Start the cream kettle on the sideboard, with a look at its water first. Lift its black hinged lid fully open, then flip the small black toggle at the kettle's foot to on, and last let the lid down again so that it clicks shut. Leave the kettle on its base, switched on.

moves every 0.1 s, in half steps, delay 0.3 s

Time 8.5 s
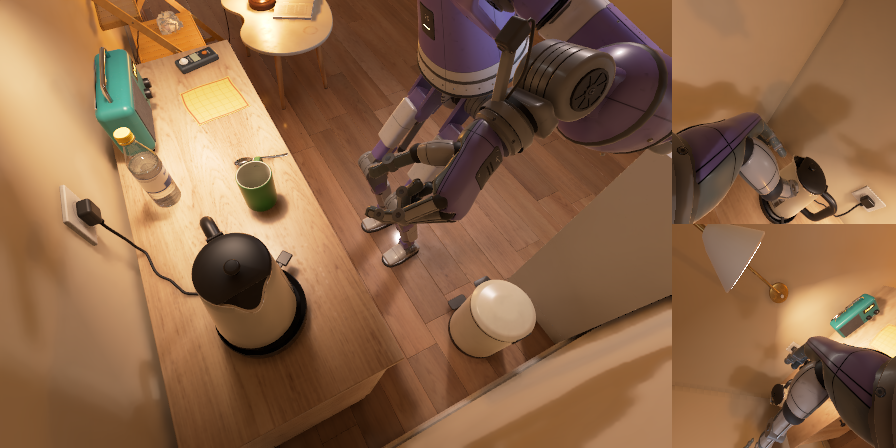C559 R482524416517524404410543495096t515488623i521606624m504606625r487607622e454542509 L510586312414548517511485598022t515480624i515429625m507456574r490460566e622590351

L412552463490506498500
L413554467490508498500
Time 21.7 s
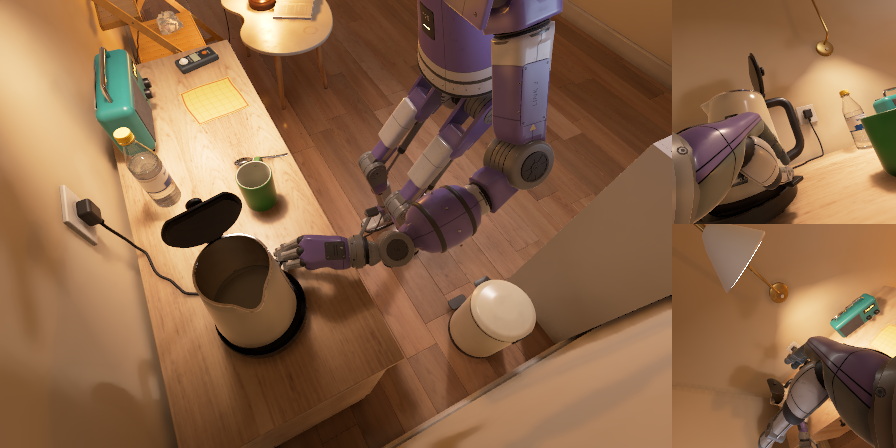C559 R482524416517524404410543494096t515488623i521606624m504606625r487607622e454542509 L473661330419557510557576530000t515462624i516444625m507457574r490460566e587631364

L500484500
L500466500
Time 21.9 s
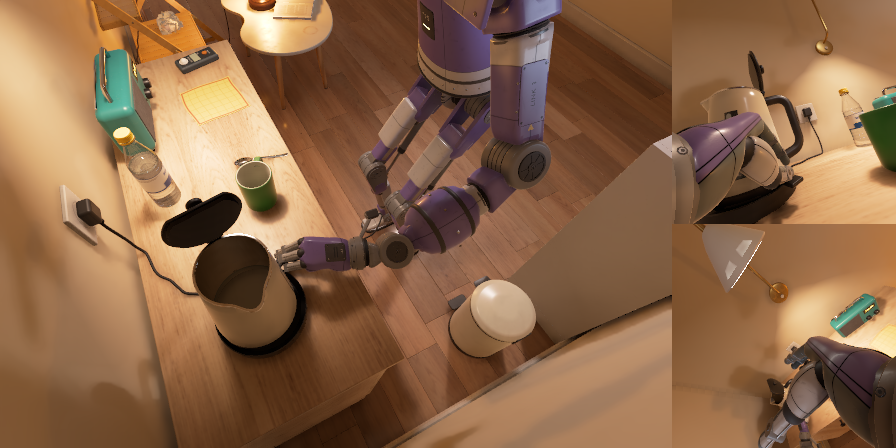C559 R482524416517524404410543494096t515488623i521606624m504606625r487607622e454542509 L473663330419557510558576530000t515463624i516444625m507457574r490460566e586632365

L500448500
L500440500
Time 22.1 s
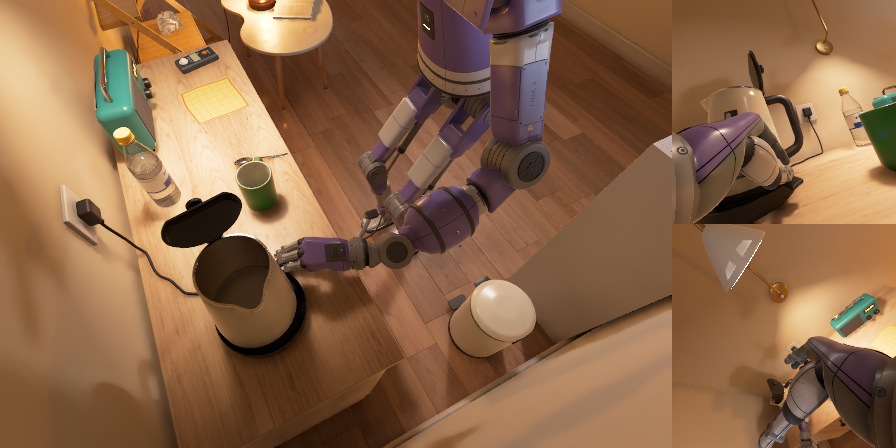C559 R482524416517524404410543494096t515488623i521606624m504606625r487607622e454542509 L473662330419557510557576530000t515463624i516444625m507457574r490460566e586632365

L500458500
hold
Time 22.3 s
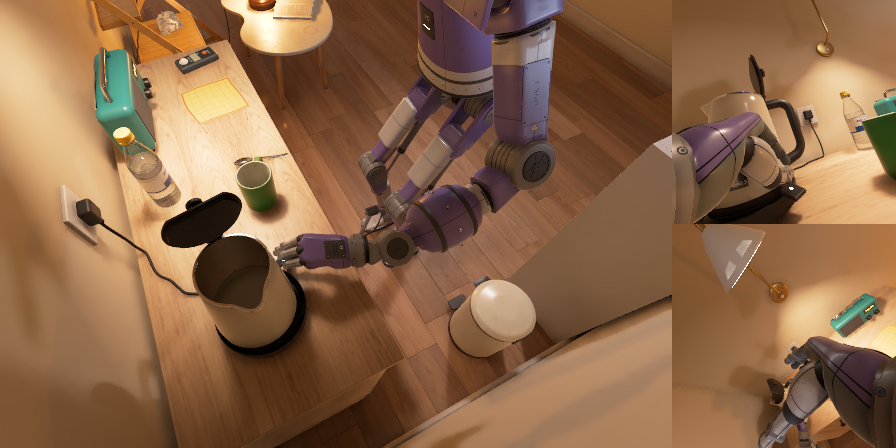C559 R482524416517524404410543494096t515488623i521606624m504606625r487607622e454542509 L473658330419557510557576530000t515463624i516444625m507457574r490460566e587631364

hold
L500500500
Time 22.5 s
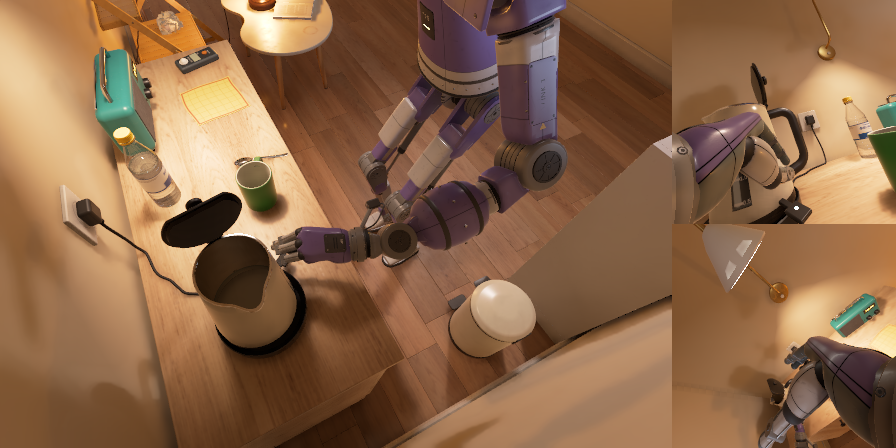C559 R482524416517524404410543494096t515488623i521606624m504606625r487607622e454542509 L473652330419557510558576530000t515463624i516444625m507457574r490460566e590628361

L501496502500498500500t500504500i499496500
L501484507494488500500t500510500i499490500
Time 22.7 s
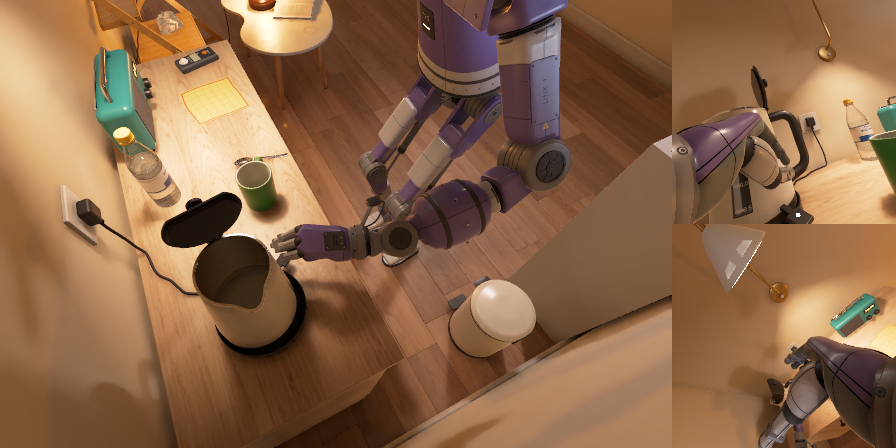C559 R482524416517524404410543494096t515488623i521606624m504606625r487607622e454542509 L473651330419558510558576530000t515463624i516444625m507457574r490460566e591627360

L503464513489476499500t500515500i499485500
L507436523485468498500
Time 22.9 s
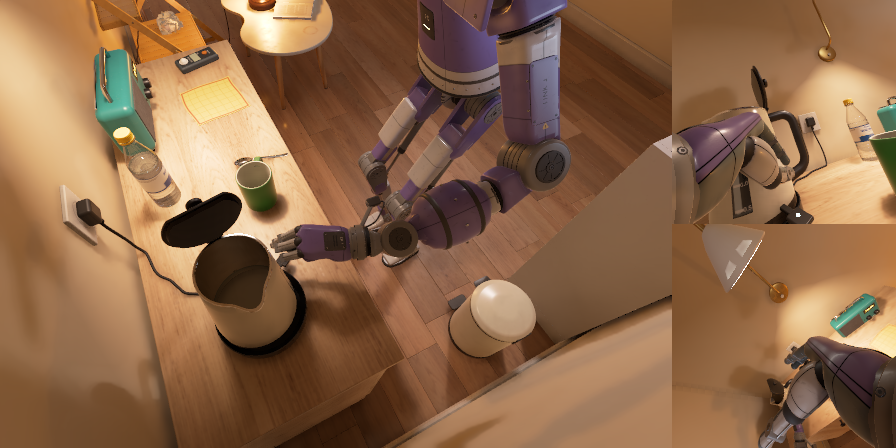C559 R482524416517524404410543494096t515488623i521606624m504606625r487607622e454542509 L473651330419557510558576530000t515463624i516444625m507457574r490460566e591627360

L508414530482466497500
L506402534483464499500
